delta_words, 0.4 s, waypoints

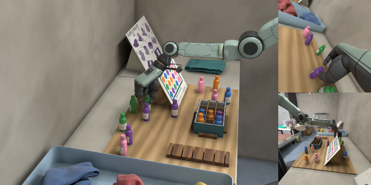R 33 796 1438, -5 100 -3, -89 -6 -45, 16, tips 19 32 149, 20 80 151, 8 53 89, -14 49 80. Base. Camera 908, 0 46 89, 100 0 0

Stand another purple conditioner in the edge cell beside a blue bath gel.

R down 9 near 1 tipaway 0t500500499i500500500m500500500r500500500 B500500500
